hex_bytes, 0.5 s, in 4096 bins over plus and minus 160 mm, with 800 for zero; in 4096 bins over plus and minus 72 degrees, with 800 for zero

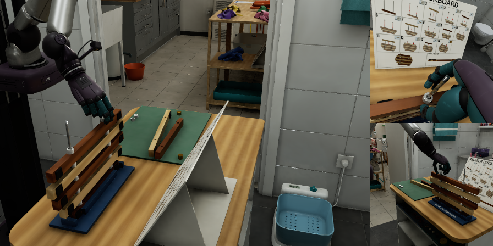R -237 472 1015, 20 97 16, 62 0 -78, 29, tips 15 26 124, 24 68 126, 7 71 125, -10 40 61, -22 39 55. Base. Camera 689, 0 44 90, 100 0 0

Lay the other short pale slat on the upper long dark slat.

7216E8715800800800B778008008008008008007FF7C58038057FC823802802821800800800
